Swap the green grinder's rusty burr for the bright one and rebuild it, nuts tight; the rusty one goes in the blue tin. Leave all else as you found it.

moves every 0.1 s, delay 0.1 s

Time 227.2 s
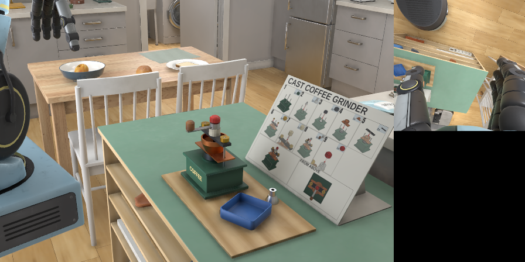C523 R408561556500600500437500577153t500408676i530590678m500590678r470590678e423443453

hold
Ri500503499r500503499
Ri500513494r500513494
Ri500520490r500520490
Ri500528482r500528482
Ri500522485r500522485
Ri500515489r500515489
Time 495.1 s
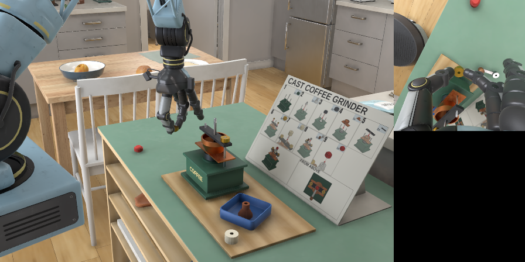C523 R488623559500600500544500590018t500477676i530601674m500518678r470603673e466472481

R530473482500480500500
R531474483500480500500
R530475483500480500500e519491472
R528478484499481500500
R525484485499483501500
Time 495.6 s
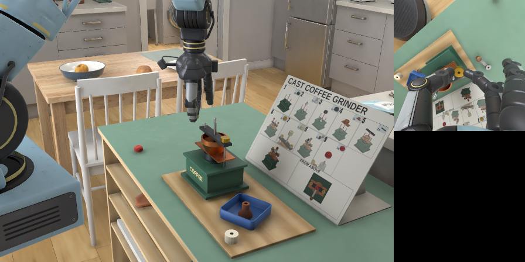C523 R503610550501600500510500600018t500477676i530600674m500518678r470603673e475467467

R517498490499489501500
R508510495500494500500
R502512499
hold
R500500499
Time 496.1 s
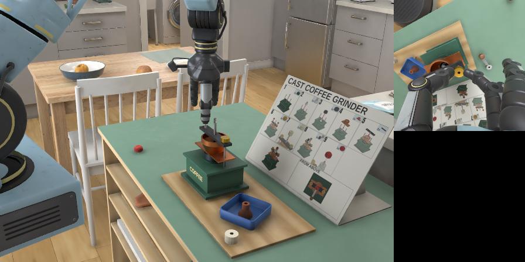C523 R507612548500600500498500600018t500477676i530600674m500518678r470603673e479468465

hold
hold
R500501499
R501502499
R502504499
R501505500
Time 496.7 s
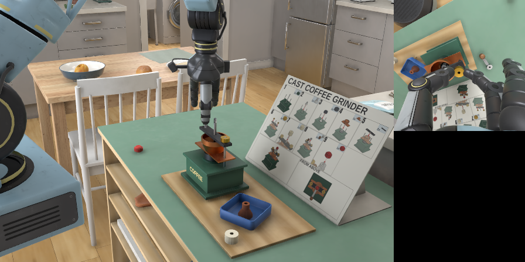C523 R508613547500600500498500600018t500477676i530600674m500518678r470603673e479468465

R500505499
R499505500
R500505500
R500505500
R500505500
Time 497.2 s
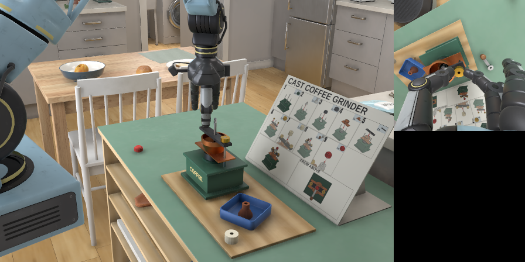C523 R508615547500600500498500600018t500477676i530600674m500518678r470603673e480470467

R500505500
R500504500
hold
R500500500
hold
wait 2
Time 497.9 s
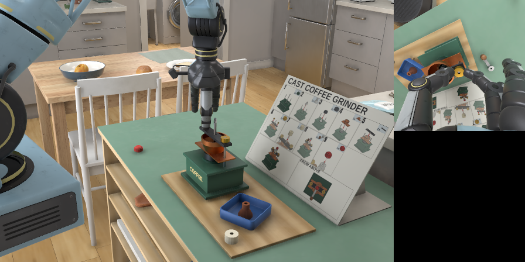C523 R508617547500600500498500600018t500477676i530600674m500518678r470603673e480470467

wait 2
R500500499500521500500
R500500499500542500500
R500500499500553500500
R500500500500554500500t500510497i500499500m500485495
R500500499500554500500
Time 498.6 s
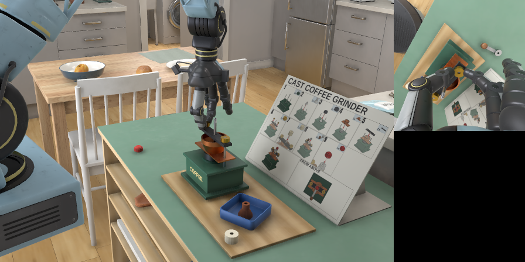C523 R508617547500600500560500580018t500477676i530600675m500519678r470603673e472468472

R500500500500553500500i500498500
R500500500500553500500t500509497i500497501m500486495
R500500500500553500500t500508497i500496502m500487495
R500500500499553499500m500488496
R500500500499553499500t500507497m500489496
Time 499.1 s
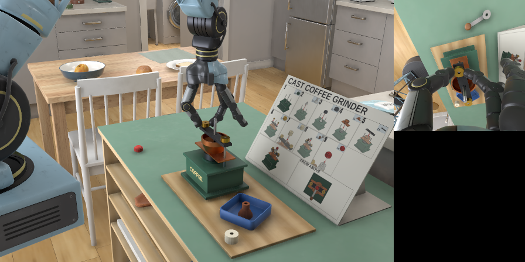C523 R508617547500600500600500499018t500477676i530596676m500519678r470603674e461467479

R500500500500550499500t500506498i500499500m500492497r500504498
R500500500500533500500t500502499i500501500m500497499r500501499
R500500500500510500500t500499500i500501499m500501500r500499500
R500501500500481500500r500499501
R500500499500459500500t500499500e519499487
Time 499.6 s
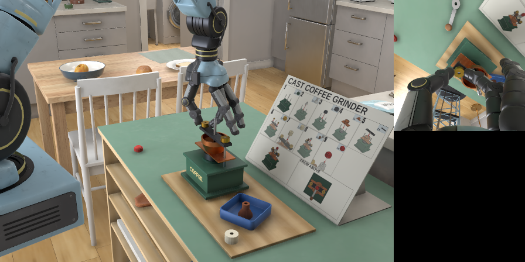C523 R508617547500600500592500462022t500476676i530595676m500521678r470603673e457468482

R500500499500447500500t500499500m500500499
R501500500500445500500t500497500i500504498m500503499r500502499
R500500500500446501500t500497500
R500500500500447501500i500505498m500503500r500503498
R500500499500447501500t500499500i500515492r500510493
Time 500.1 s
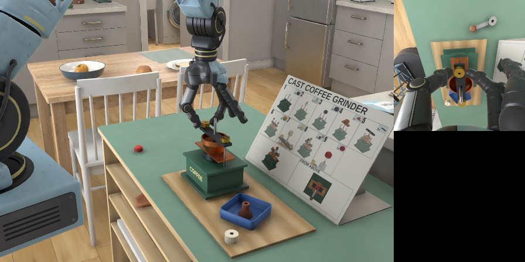C523 R508617547500600500585500552028t500473676i530599674m500524677r470606672e468468475

R499500500500446500500i500519488r500512491
R499500500500446500500t500503500i500522484m500499501r500518485
R500500499500446501500t500505500m500496501
R501500499500450501500
R501500500500468500500t500501499m500498499
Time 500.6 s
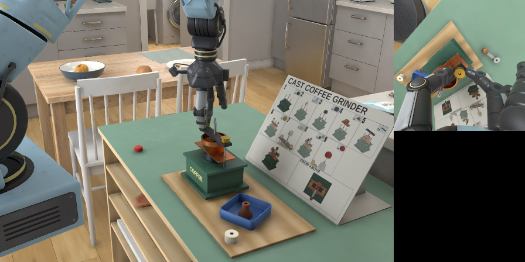C523 R508617547500600500508500600024t500476676i530623658m500523679r470618663e478470468

R500500500500491500500t500503499i500499502m500493497r500505496
R499500500500520500500t500506497i500495504m500489495r500501499
R500500500500541500500t500509497i500493506m500487495r500496503
R500499500500552500500i500492506r500492507
R500499500500554500500i500492506m500487496r500492506
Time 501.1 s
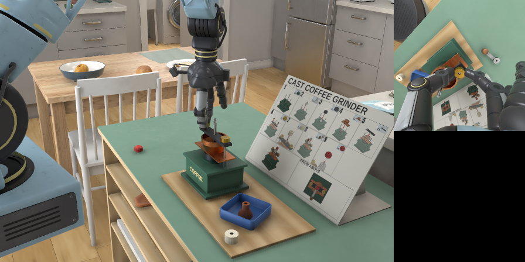C523 R508617547500600500542500591020t500478675i530618662m500520677r470617664e474469471

R500499499500554500500i500492506r500492506
R500499499500554499500i500492505e481497512
R500499499500554499500i500492505
R500499499500554500500i500492505
R500499500500553500500i500492505
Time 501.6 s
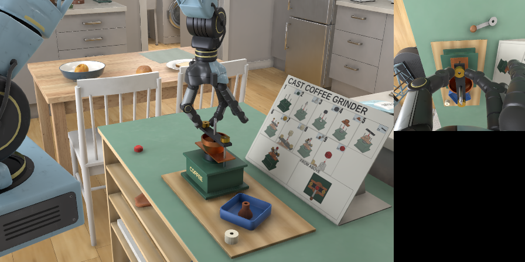C523 R508617547500600500598500517019t500478675i530606670m500520677r470607671e464468477

R500499500500553499500i500492505r500501500
R500499500500550499500i500491504
R500499499500533500500
R500499499500513500500r500498501
Rt500508498i500498501r500496502
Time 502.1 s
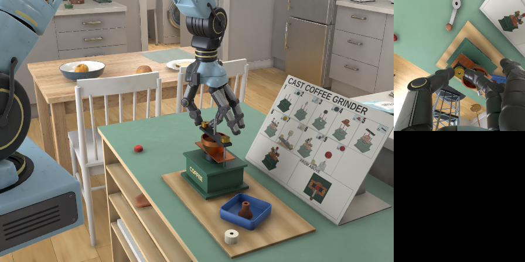C523 R508617547500600500588500452019t500478675i530595676m500520677r470607670e456468482

Rt500506499m500492498r500495503
Rt500507498m500491497r500495502
Rt500503499m500495499r500499500
R500500500t500500499i500501500m500499500r500503498
R500500500500489500500t500499500m500500499
R500500500500469500500m500500499r500503499
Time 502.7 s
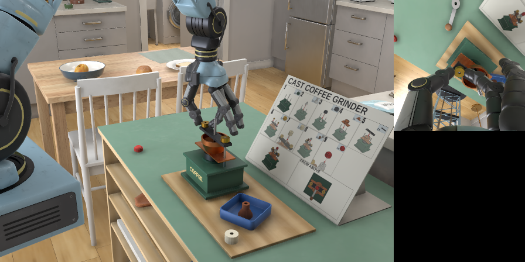C523 R508617547500600500589500454021t500477675i530595676m500521678r470604672e457468482

R500500499500453500500t500499500m500501499
R501500499500446500500t500498500
R500500500500446501500m500501500
R500499501500446501500m500501500
R500500500500447500500
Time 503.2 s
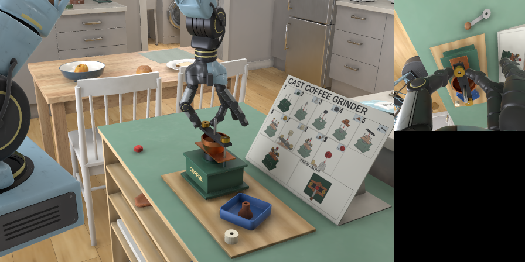C523 R508617547500600500594500535025t500475675i530595676m500523677r470606671e467468475

R500500499500447500500i500509495r500506496
R500500499500446501500i500529481r500519485
R501500500500446501500t500503500m500497500
R500500500500447500500t500504500m500496500
R499500500500458500500
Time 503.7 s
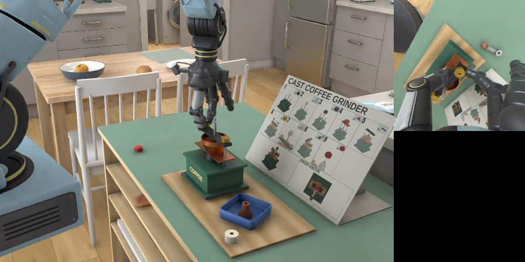C523 R508617547500600500526500597024t500476675i530621660m500522678r470622659e477469469

R499499500500478500500t500501500i500501499r500501499
R500500500500506500500t500504498i500497503m500492497r500496503
R501500500500532500500t500507497i500493506m500487495r500493506e491498506
R500500500500548500500t500508497i500493506m500486495r500492506
R501499499500553500500t500508497i500492506m500486495r500492506
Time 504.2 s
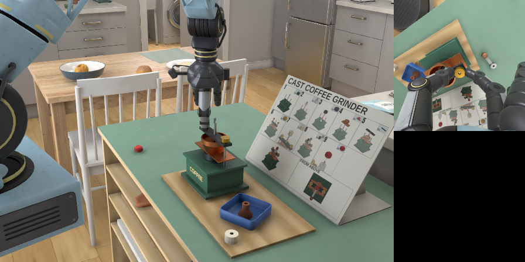C523 R508617547500600500525500597019t500478675i530620661m500520677r470620661e476469470

R500499499500554500500i500492506r500492506
R500500500500554500500i500492506r500492505
R500500500500554500500i500492505r500492505
R500499500500553499500i500493505m500488496r500492505
R500499499500553499500r500493504
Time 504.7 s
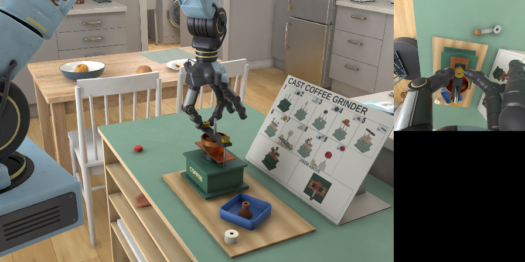C523 R508617547500600500593500536018t500478675i530608670m500519677r470608668e465468477

R500499499500553500500i500495503r500493504
R500499499500554500500i500501499r500493504
R500499500500542500500t500504499i500502499m500494498r500498501
R500499500500522499500t500501500i500503498m500501500r500504498
R500500500500495500500t500499500
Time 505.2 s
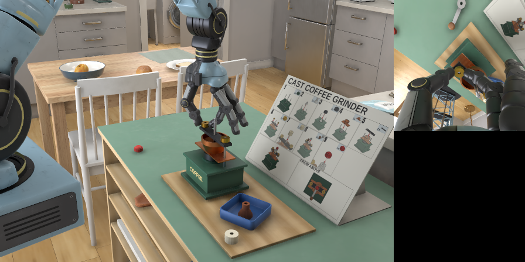C523 R508617547500600500589501454019t500478675i530607671m500520677r470600673e456468482

R500500499500469500500m500501500
R501500499500452500500t500499500
R500500500500446500500t500499500m500501500
R500500500500446500500
R500500500500446500500e524501485
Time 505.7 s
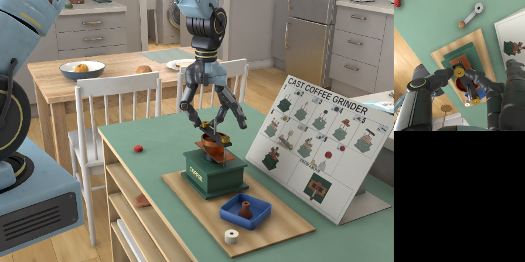C523 R508617547500600500599500516023t500476675i530607671m500522678r470605671e464468477

R500500500500446500500i500504497m500501500r500505497
R500499500500446501500t500499500i500509494r500510494
R500500500500447501500i500516488r500519486
R500500500500447501500t500503500i500515488m500497500
R500500499500447500500t500502499i500509492m500497499r500510492
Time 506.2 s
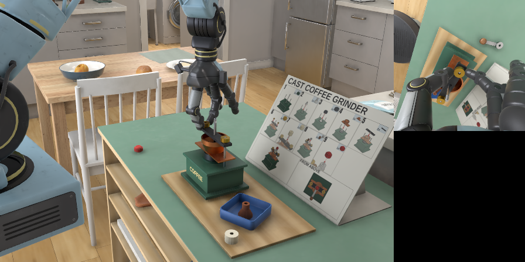C523 R508617547500600500544500590025t500475676i530618663m500523678r470618662e476469470

R500500500500458500500t500500501m500500501r500504497
R500500500500478500500t500501500m500498500
R500500500500505500500t500504499i500502498m500492498r500496503
R500500500500532500500t500509497i500498502m500486495r500493506
R499500500500548500500t500509497i500494505m500485495r500493506
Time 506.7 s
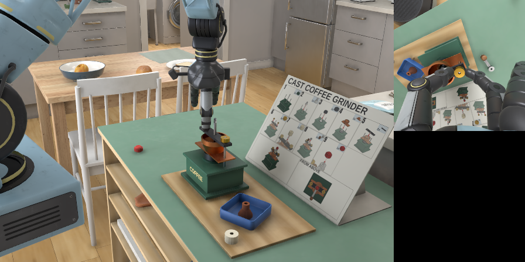C523 R508617547500600500507500600022t500477676i530620661m500521678r470622659e478469469

R500499500500554500500t500509497i500492506r500492506
R500499499500554500500i500492506r500492506
R500499499500554500500i500494504r500492506
R500499499500554500500i500495503r500492505e481498512
R500499499500554499500i500496503r500492505
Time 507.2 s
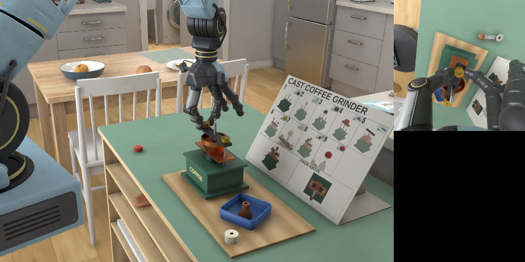C523 R508617547500600500585500553020t500477675i530610669m500520678r470611667e467468475

R500499499500553499500i500495503r500492505
R500499500500553500500i500495503r500492505
R500499500500553500500i500499501r500492504
R500499500500542500500i500498501
R500499499500522499500
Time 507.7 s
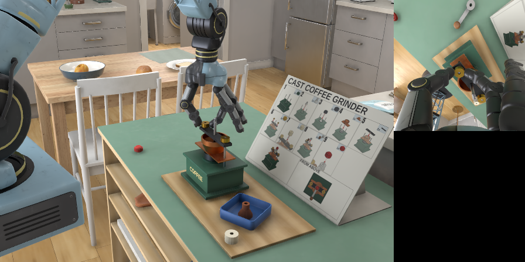C523 R508617547500600500593500463020t500477675i530605672m500520678r470599675e457468482

Ri500499500r500497501
Ri500499500r500497501
Ri500498501
Rt500507498m500490496r500499500
Rt500502499i500500501m500497499r500501500
R500499500500497500500t500499500i500501499m500501500
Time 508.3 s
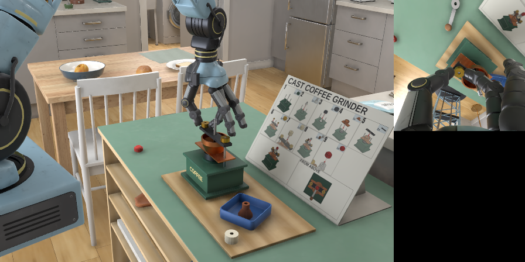C523 R508617547500600500588500453020t500477676i530602674m500520678r470594676e456468482

R500500500500479500500
R500500500500460501500t500499500m500501500
R500500499499448501500t500499500
R500500500500446500500t500498500m500502500
R499500500500446500500
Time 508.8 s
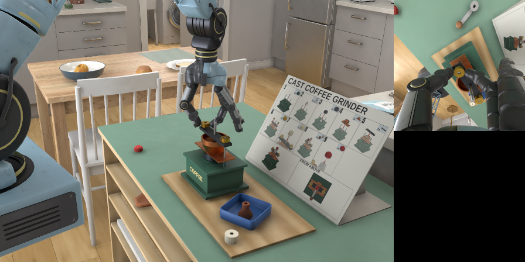C523 R508617547500600500600500507024t500475676i530597677m500522678r470596676e463468478

R500500500500447500500
R501499500500447501500e525503484
R500500500500446501500i500516490m500501500r500514492
R500500499500446501500t500502500i500528480m500497500r500529481
R499500499500447500500t500501500m500499500
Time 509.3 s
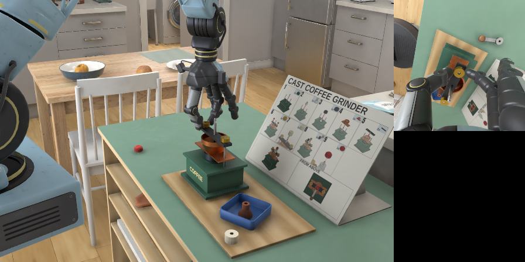C523 R508617547500600500552500585027t500474676i530602674m500524678r470602673e474469471

R500500500500450500500t500503499i500517487m500494498r500515489
R501500500500468500500t500502500i500508493m500498500r500505495
R501500500500491501500t500501500m500498500
R500500500500520500500t500504499i500500499m500493498r500499501
R499500500500541500500t500507498i500494505m500487496r500494505
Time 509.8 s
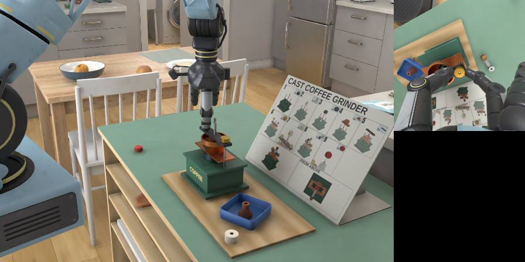C523 R508617547500600500501500600023t500476676i530624658m500522678r470624657e479470468

R499500500500552500500i500493506m500487495r500492506
R500499499500554500500t500507497i500492506m500487495r500492506
R500499499500554500500i500492506r500492506
R500499499500554500500t500508497i500492506m500486495r500492505
R500499499500553499500i500492505r500492505e481498512
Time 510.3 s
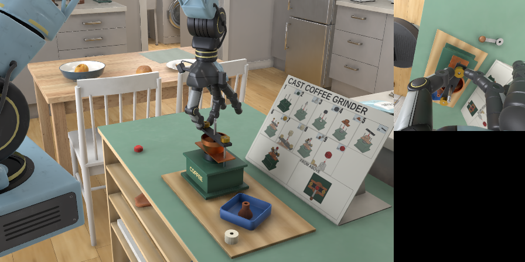C523 R508617547500600500580500561018t500478675i530614665m500519677r470614665e468468475

R500499499499553499500t500508498i500492505r500492505
R500499499500553500500i500492505r500492505
R500499499500554500500i500492505r500492504
R500499499500550499500t500506498i500495503m500490497r500495502
R500499499500532499500t500502499i500501499m500497499r500502499
